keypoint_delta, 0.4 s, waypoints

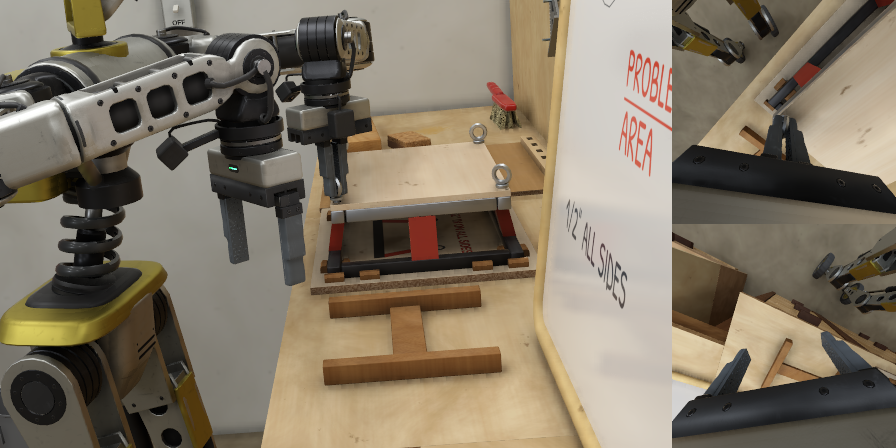R -107 329 1000, 0 100 0, -60 0 80, 99. L -34 351 1375, 0 100 0, 86 0 51, 7. Base. Camera 492, -3 28 96, 100 10 0

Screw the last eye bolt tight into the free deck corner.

R500500500 L500500500495500478505500522 B500500500
